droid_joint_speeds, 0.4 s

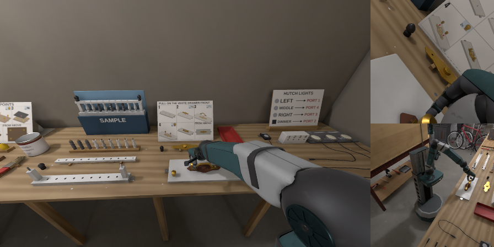R joints -27 7 119 17 0, 496 244 905, 0 0 -100, 89 46 0, 13, tips 16 27 124, 15 66 126, 7 44 70. Torso joints 476. Base. Head 12 31. Camera 28 191 1451, 84 17 -52, 20 -98 0

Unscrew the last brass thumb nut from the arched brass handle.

[0.00, 0.00, 0.00, 0.00, 0.00, 1.00, -0.008, 0.015, -0.005, 0.003, -0.018, -0.005, 0.000, 0.000, 0.000, 0.000, 0.000, 0.000, 0.000, 0.00, 0.00]
